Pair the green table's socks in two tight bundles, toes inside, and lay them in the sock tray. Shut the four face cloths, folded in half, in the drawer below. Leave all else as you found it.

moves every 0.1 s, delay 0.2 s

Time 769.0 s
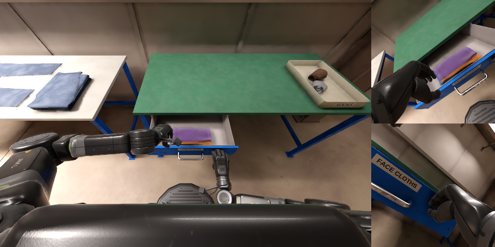C555 R540667314500564577500423564006t515536624i521557625m504557625r487558622l472560610e606615245 L481634318512599498487500401032t515477624i521430625m504430625r487429622l473427609e392589287 E500554

R500499524
R500499527
R500499527e497499515
R500499526
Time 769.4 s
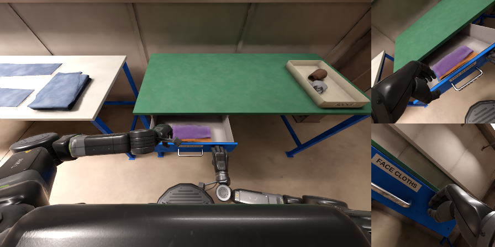C555 R540667320500564577500423564006t515536624i521557625m504557625r487558622l472560610e605615247 L481634318512599498487500401032t515477624i521430625m504430625r487429622l473427609e392589287 E500554

R500499526
R500499526
R500499527
R500499527
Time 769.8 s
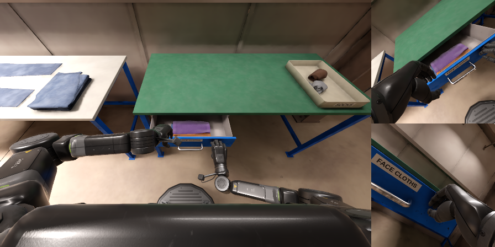C555 R540667329500564577500423564006t515536624i521557625m504558625r487558622l472560610e604615252 L481634318512599498487500401032t515477624i521430625m504430625r487429622l473427609e392589287 E500554

R500499526
R500499526
R500499526
R500499526m500504502
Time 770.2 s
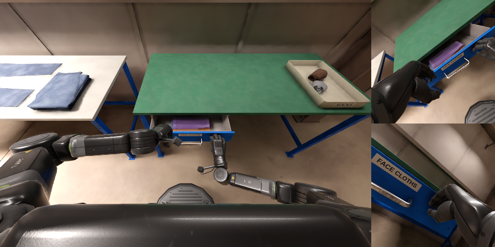C555 R540667338500564577500423564006t515536624i521557625m504558625r487558622l472560610e602616256 L481634318512599498487500401032t515477624i521430625m504430625r487429622l473427609e392589287 E500554

R500499526e494499516
R499499526
R499499526
R500499526
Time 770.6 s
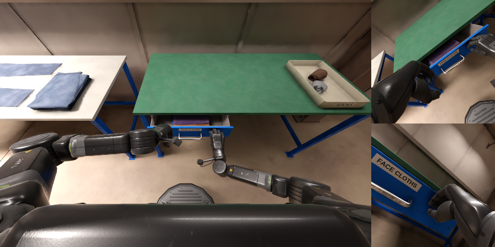C555 R540667347501564577500423564006t515536624i521557625m504558626r487558622l472560610e600616260 L481634318512599498487500401032t515477624i521430625m504430625r487429622l473427609e392589287 E500554

R500499526
R500499526m500503501
R500499525
R500499522
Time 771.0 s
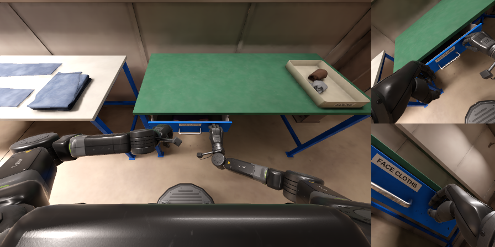C555 R540667356501564577500423564006t515536624i521557625m504558626r487558622l472560610e597615265 L481634318512599498487500401032t515477624i521430625m504430625r487429622l473427609e392589287 E500554

R500499517
R500500510m499503500
hold
hold
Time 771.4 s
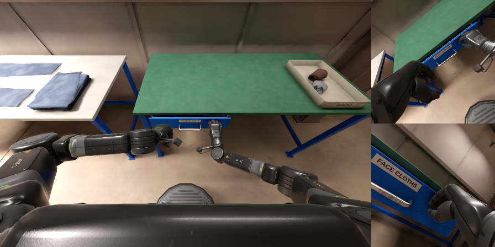C555 R540667363500564577500423564006t515536624i521557625m504558626r487558622l472560610e594615268 L481634318512599498487500401032t515477624i521430625m504430625r487429622l473427609e392589287 E500554

R500499501m500503501
hold
R500499502
R500499504
R500499506m500502501
R500499507
R500499507m500503502
